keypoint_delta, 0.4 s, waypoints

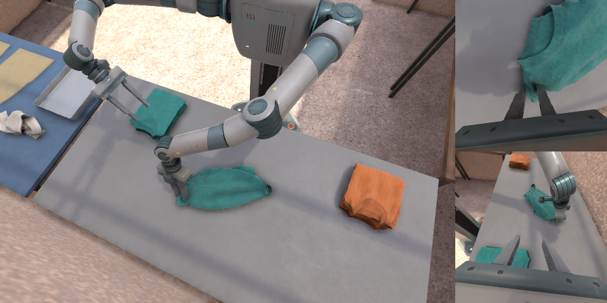R -379 748 511, 56 76 -34, -51 -1 -86, 60. L -249 955 233, 0 92 -39, 89 -18 -42, 29. Base. Camera 979, -5 91 40, 100 6 0

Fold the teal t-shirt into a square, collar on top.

L501500499494502503505499498 B500500500
